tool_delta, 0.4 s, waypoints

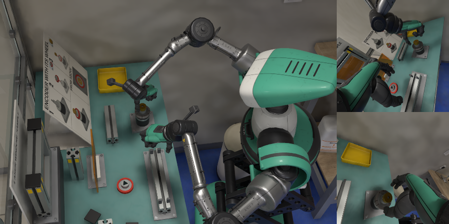R -48 1366 1126, 0 100 0, 39 0 92, 61, tips 15 9 124, 24 85 126, 6 85 125, -10 41 66, -21 39 60. L 17 1298 877, 0 100 0, 86 0 -52, 68, tips 15 -5 124, 24 -88 126, 6 -89 126, -10 -40 66, -22 -39 60. Base. Camera 1502, 3 78 62, 100 -4 0

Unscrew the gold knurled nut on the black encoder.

R497501524500500500465t500517500i500480500m500480500r500499500l500500500 L500500500500500499501t500500500i500501500m500499500r500500500l500500500 B500500500
